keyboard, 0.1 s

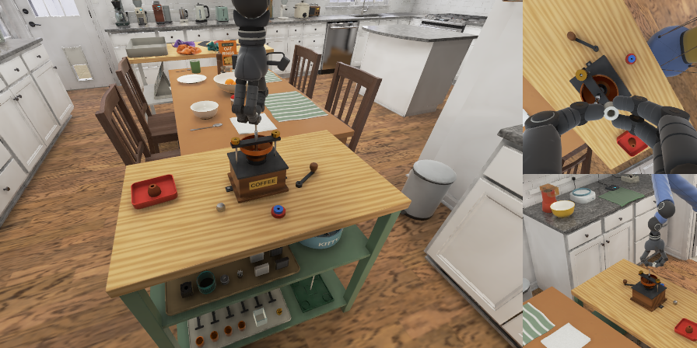R -20 277 593, 0 100 -1, -33 -1 -94, 10, tips 0 -18 158, 15 13 160, -15 14 160. Base. Head -3 38. Camera 525, 0 62 79, 100 0 0

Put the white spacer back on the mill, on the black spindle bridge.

> d1 f4 w7 q1 x10
